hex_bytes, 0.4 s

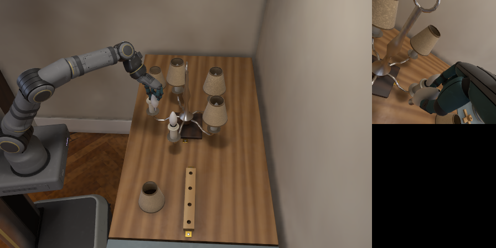R -116 893 912, 0 100 0, 90 0 -44, 14, tips 13 20 104, 13 55 105, 6 37 53. Base. Camera 1165, 0 76 65, 100 -1 0

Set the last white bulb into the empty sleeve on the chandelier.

A6D5FD8547FD808769FF5800800800800800800800800800800800800
